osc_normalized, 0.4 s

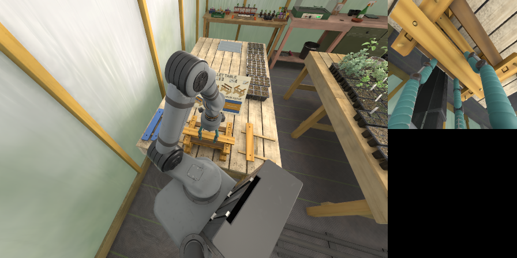R 226 -249 165, 3 -5 -100, 50 -87 5, 82. Base. Camera -9 117 833, 41 -42 -81, -72 -70 0

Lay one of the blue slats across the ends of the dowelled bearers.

[0.022, 0.004, 0.153, 0.000, 0.000, 0.041, -0.28, 0.000, 0.000, 0.000]
